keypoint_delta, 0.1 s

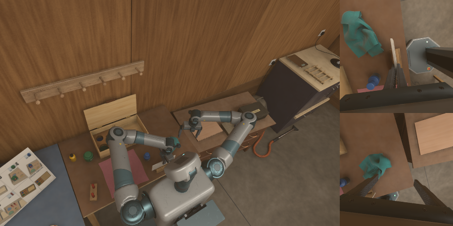R 341 1377 900, 0 100 0, 100 0 8, 128. L 165 1445 701, 0 100 0, 51 0 -86, 5. Base. Camera 1537, 11 77 62, 99 -14 0

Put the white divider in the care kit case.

R500500500 L496440502498500504503500495 B500500500
